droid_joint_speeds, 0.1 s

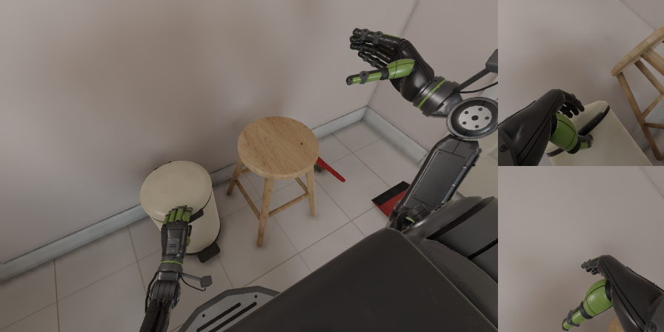R joints 5 20 63 124 83 -72 40, 377 -439 842, 71 70 -6, 69 -67 26, 96, tips 15 -12 123, 21 106 124, 4 106 125, -13 107 122, -28 104 102. L joints 4 -3 -25 54 -10 34 8, 472 -34 366, 70 -42 -58, -50 30 -82, 48, tips 15 -15 124, 21 -78 125, 4 -78 125, -12 -79 122, -27 -81 109. Torso joints 122. Camera 84 -38 1083, 53 -30 -79, -49 -87 0

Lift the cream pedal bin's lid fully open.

[0.00, 0.00, 0.00, 0.00, 0.00, 0.00, 0.00, 0.00, 0.000, 0.000, 0.000, 0.000, 0.000, 0.000, 0.000, 0.000, 0.000, 0.000, 0.000, 0.000, 0.000, 0.000, 0.000, 0.17, -0.06, -0.09, -0.19, 0.17, 0.01, -0.11, 0.50, 0.000, 0.000, 0.000, 0.000, 0.000, 0.000, 0.000, 0.000, 0.000, 0.000, 0.000, 0.000, 0.000, 0.000, 0.000, -0.001]
